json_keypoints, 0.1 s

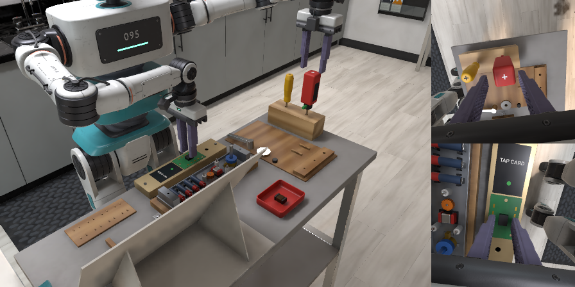R 329 40 59, 0 0 -100, -100 -8 0, 30. L 445 463 247, 0 0 -100, 100 8 0, 56. Base. Camera 1088 -489 696, -64 53 -55, 65 76 -2
{"right": {"points": [329.2, 39.9, 179.2, 353.9, 41.5, 59.2, 304.2, 37.7, 59.3]}, "left": {"points": [444.9, 463.9, 366.5, 483.1, 466.5, 246.6, 407.4, 460.5, 246.4]}, "base": [0.0, 0.0, 0.000]}

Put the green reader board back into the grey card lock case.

{"right": {"points": [329.1, 39.7, 174.2, 353.9, 41.5, 54.2, 304.2, 37.7, 54.2]}, "left": {"points": [447.8, 463.0, 363.5, 484.6, 466.0, 243.2, 408.9, 460.1, 243.9]}}
